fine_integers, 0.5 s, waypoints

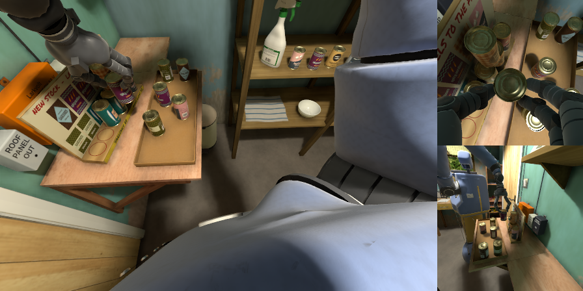R 638 69 188, 41 -11 -90, -23 -97 2, 40, tips 0 -34 176, 15 34 178, -15 24 177. Base. Camera 118 -31 500, 49 -23 -84, -42 -91 0
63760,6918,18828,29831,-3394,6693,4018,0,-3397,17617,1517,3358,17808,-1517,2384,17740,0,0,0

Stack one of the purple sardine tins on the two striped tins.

65309,12718,22066,30754,2989,6814,2534,0,-1510,17042,1517,1750,17405,-1517,1074,17279,-5,-7,-1
